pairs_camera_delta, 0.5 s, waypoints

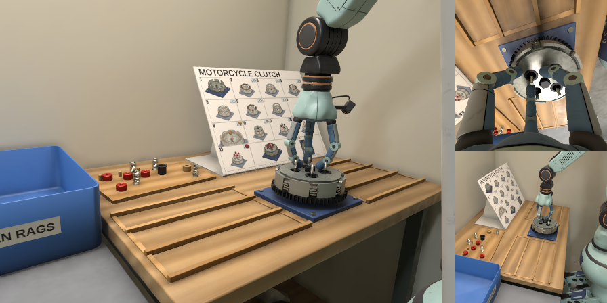R 175 20 699, -4 97 24, -14 23 -96, 33, tips 0 -25 146, 21 12 147, -21 12 146. Base. Camera 258, 4 -97 -24

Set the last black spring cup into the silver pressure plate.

position x=-25 y=-25 z=-2 rotation rx=+0.2 ry=+1.9 rz=+0.9 grip=+1 thumb thumb_x=+0 thumb_y=-1 thumb_z=+0 index index_x=+1 index_y=+1 index_z=+0 middle middle_x=-1 middle_y=+1 middle_z=+0 | base forward=+0 left=+0 turn_left=+0.0
